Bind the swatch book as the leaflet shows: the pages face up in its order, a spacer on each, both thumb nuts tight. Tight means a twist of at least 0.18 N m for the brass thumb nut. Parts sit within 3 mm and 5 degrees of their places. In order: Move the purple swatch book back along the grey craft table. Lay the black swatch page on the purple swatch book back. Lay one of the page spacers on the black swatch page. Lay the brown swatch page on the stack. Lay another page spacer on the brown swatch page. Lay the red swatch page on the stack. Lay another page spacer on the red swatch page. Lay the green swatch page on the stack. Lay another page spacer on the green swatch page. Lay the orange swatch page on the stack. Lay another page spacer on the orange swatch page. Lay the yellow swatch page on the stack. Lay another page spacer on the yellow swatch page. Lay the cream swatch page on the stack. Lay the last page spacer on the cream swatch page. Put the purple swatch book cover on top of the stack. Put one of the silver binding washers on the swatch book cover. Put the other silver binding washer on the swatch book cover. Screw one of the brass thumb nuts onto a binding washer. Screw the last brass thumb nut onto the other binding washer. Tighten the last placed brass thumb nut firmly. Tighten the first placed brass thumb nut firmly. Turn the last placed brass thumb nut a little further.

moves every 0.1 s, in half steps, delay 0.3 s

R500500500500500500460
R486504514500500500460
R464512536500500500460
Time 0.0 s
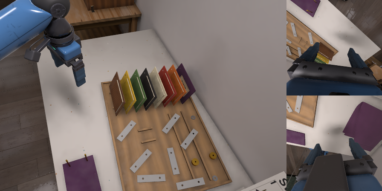C554 R525637240500600500572500431094e453602215 L457622358500600500428500569094e393584314

R447518553
R437520565500502500460
R431522569500502500465
R430522566
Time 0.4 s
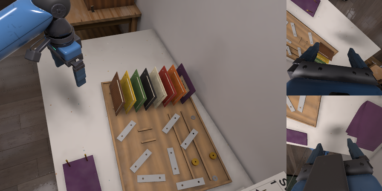C554 R519640247500600500572500431069e448603216 L457622358500600500428500569094e393584314

R430522566501502503500
R432522567
R430522566
R430522566
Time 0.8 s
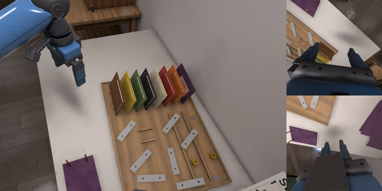C554 R503645262500600499571500430034e440606218 L457622358500600500428500569094e393584314

R430522566500502500500
R428520566
R428520566
R429520564502502501500
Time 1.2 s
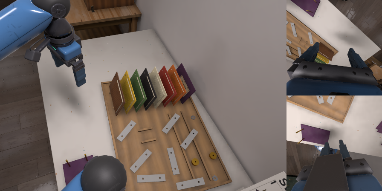C554 R488650277499600499570500429034e435606220 L457622358500600500428500569094e393584314

R429520564
R427522563
R427524563502502501500
R429524562
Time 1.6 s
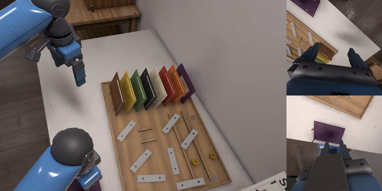C554 R474654290500600499570499428034e432606223 L457622358500600500428500569094e393584314

R447528549502502501500
R472532526
R488524509
R497510501
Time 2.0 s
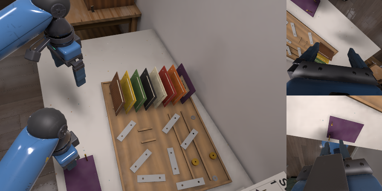C554 R457661304500600499568499427034e429605230 L457622358500600500428500569094e393584314

hold
hold
hold
R500502500
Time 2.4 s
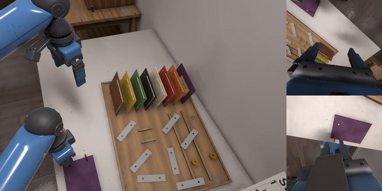C554 R455664306500600500568500427034e429605230 L457622358500600500428500569094e393584314

R498518499501500498500
R498536499
R499544497
R500546500
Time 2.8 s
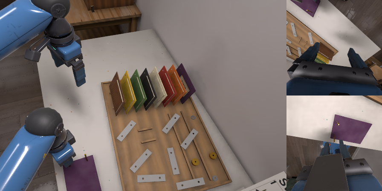C554 R455666306500600500568500427034e429605230 L457622358500600500428500569094e393584314

R500540500
R500532500
R500518500
hold
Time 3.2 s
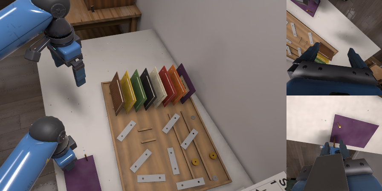C554 R455675305500600500568500427034e429604231 L457622358500600500428500569094e393584314

hold
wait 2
R500500500500500500466
hold
hold
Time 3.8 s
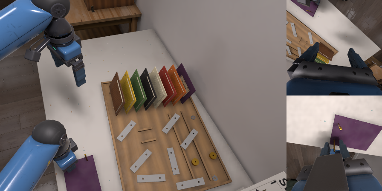C554 R455678306500600500568500427034e429604231 L457622358500600500428500569094e393584314

hold
hold
hold
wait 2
R498482499
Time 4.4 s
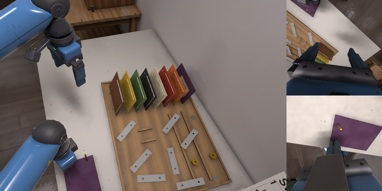C554 R455678306500600500568500427004e429604231 L457622358500600500428500569094e393584314

R498454499
R499430502
R496420505499502497500
R481420517498504493500
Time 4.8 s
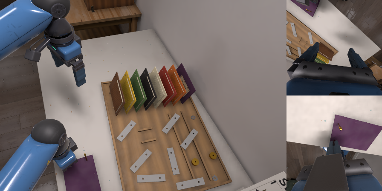C554 R455673306500600500568500427004e429605230 L457622358500600500428500569094e393584314

R460428535500508489500
R452446545499508491500
R460466541499506496500
R474480527
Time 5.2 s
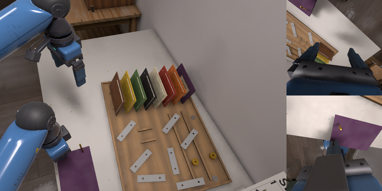C554 R451656310505600500565497424004e427604233 L457622358500600500428500569094e393584314

R490492509501500498500
R500498500
hold
hold
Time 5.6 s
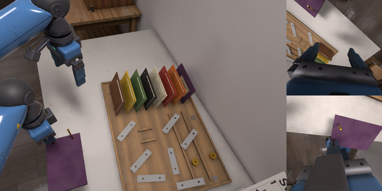C554 R445652316507600500563495423004e426602238 L457622358500600500428500569094e393584314

hold
hold
B503500502
B507499506
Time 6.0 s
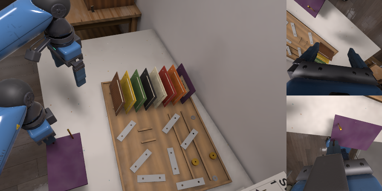C554 R445652316507600500564496423004e426602237 L457622358500600500428500569094e393584314

B512497510
B516496513
B520496516
B524495519
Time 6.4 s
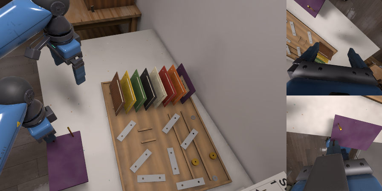C554 R445651318507600501565496424004e427602239 L457622360500600500427500568094e394584315

R499500502498500499500 B528494522
B530494525
R500498500 B531495526
B531494526
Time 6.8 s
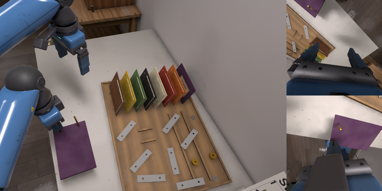C554 R449652329507600501569495428004e436602250 L458622372500600500423500564094e398584324

B532494526
B531494526
B530494524
B527494522
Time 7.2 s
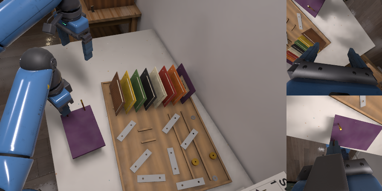C554 R452652344507600501575495434004e445602264 L457622388500600500418500557094e401584334

B525495520
B521496518
B517497515
B513498511
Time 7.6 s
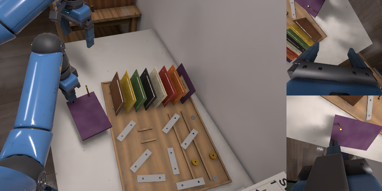C554 R454652357507600501579495439004e453602277 L456623401500600500414500551094e404584344

B509498507
hold
hold
hold
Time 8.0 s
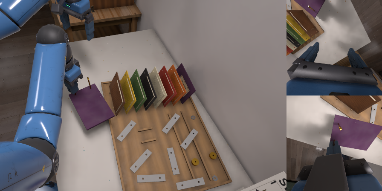C554 R454652364507600502581495442004e455602283 L455623408500600500412500548094e405584348

hold
hold
hold
hold
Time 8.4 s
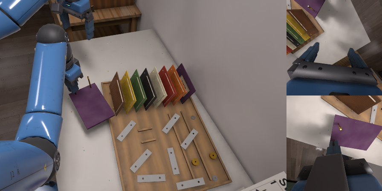C554 R454651364507600502581495442004e456602284 L455622408500600500412500548094e405584349

R500506500e500508500 L500508500e500508500
R501522498e500524500 L501522498e500524500
R499538497e500538500 L499538497e500538500
R500546500e500542500 L498548499e498544499
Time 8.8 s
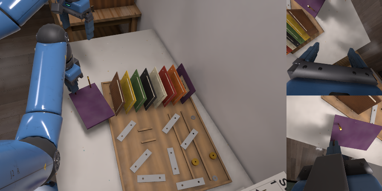C554 R454652364507600502581495442004e456603284 L455623408500600500412500548094e405584349

R500548500e500542500 L500550500e498544499
R500546500e500542500 L500546500e500542500
R500540500e500540500 L500540500e500540500
R501528498e500540500 L500530500e502538501
